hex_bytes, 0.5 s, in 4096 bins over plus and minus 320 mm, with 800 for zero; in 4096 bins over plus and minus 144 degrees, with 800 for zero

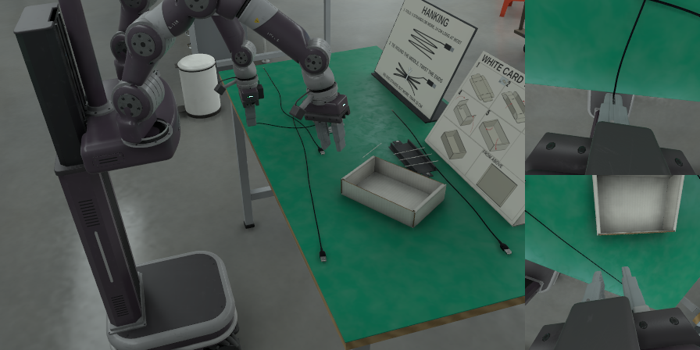R 124 647 1060, 18 98 -2, 80 -16 -58, 30. L -90 777 1437, 2 100 -1, 18 -1 -98, 2. Base. Camera 838, -4 56 82, 100 7 0

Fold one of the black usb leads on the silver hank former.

802801802800800800AE499847769B8098089EEFFF800800800
